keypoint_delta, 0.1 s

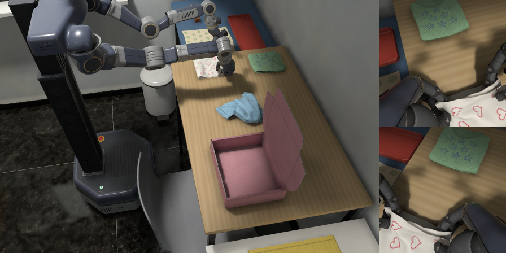R 131 1104 1262, -49 80 35, 87 47 15, 3, tips 16 40 123, 25 57 125, 7 59 125, -10 41 60, -21 40 55. L 109 1105 1370, -35 80 -49, -87 -47 -15, 0, tips 17 -44 122, 25 -60 126, 6 -50 121, -10 -42 59, -22 -41 53. Base. Camera 1996, -1 78 63, 100 1 0

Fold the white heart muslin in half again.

R500496500471487495538520507t499479501i499517499m500515500r500499504l501499505 L500497500466483493546522507t498526502i499483499m501473505r500501502l501501502 B500500500
